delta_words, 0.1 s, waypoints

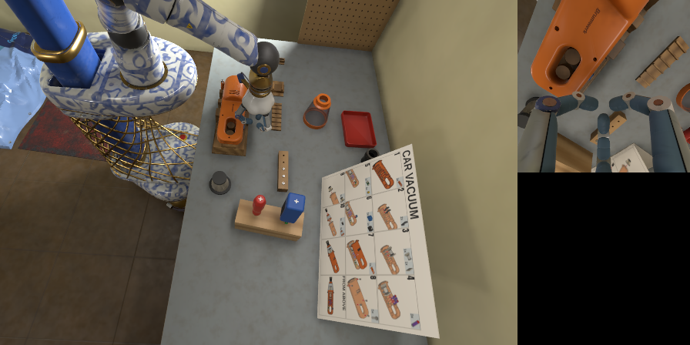R 49 694 513, 0 100 1, 100 0 9, 19, tips 0 -17 133, 15 9 132, -16 9 133. Base. Camera 1582, 8 90 44, 100 -8 0

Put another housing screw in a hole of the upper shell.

R right 36 down 17 near 46 tipnear 1 cw 2 open 1t500500500i500500500m500500500 B500500500
